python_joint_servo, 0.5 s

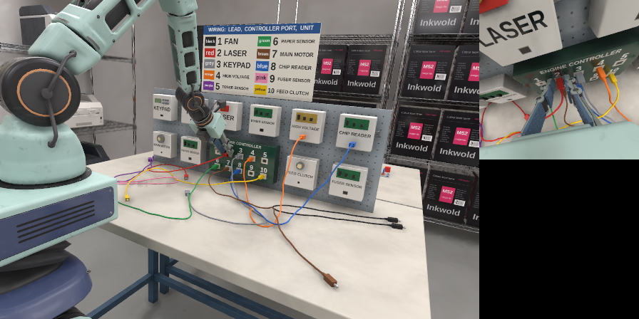R joints 16 37 22 118 27 -24 -33, 663 18 129, 74 -1 -67, -1 -100 0, 25. Torso joints 417. Base. Camera -257 -544 369, 85 46 -24, 49 -87 7
arm.servo_j([0.282, 0.638, 0.390, 2.057, 0.470, -0.416, -0.579])
arm.gripper.move(0.025)
torso.move(0.417)
base.move(0.000, 0.000, 0.000)

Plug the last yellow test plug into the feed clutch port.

arm.servo_j([0.301, 0.499, 0.419, 2.236, 0.489, -0.463, -0.519])
